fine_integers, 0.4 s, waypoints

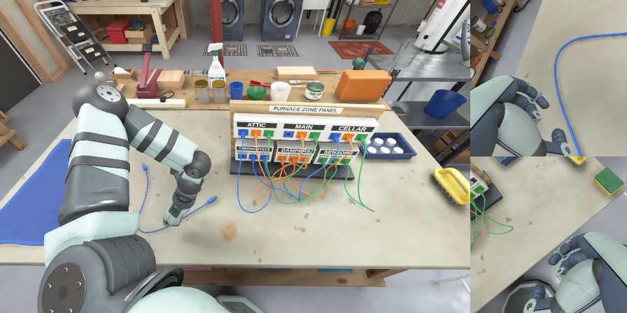R 464 -332 347, -20 80 -57, 58 -38 -72, 20, tips 14 17 90, 14 62 92, 5 37 62, -8 34 56. L 269 353 47, 28 17 -94, 95 -17 25, 20, tips 14 -17 90, 14 -61 91, 5 -37 63, -8 -34 56. Base. Head 31 49. Camera 121 40 676, 56 34 -75, 52 -86 0
46421,-33216,34739,-20379,-7869,-1416,1983,1377,1687,9016,1374,6182,9173,543,3678,6224,-807,3380,5571,26885,35260,4740,23045,19883,5046,1969,1356,-1670,8995,1405,-6124,9145,516,-3674,6262,-826,-3394,5558,0,0,0,5431,8517

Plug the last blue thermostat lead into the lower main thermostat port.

46427,-33218,34736,-20376,-7873,-1418,1974,1381,1668,9016,1390,6148,9194,542,3681,6146,-805,3380,5581,29308,34019,4962,26376,14201,6530,1990,1364,-1649,8994,1408,-6131,9140,519,-3704,6189,-825,-3394,5568,-8,-8,-1,5412,8517
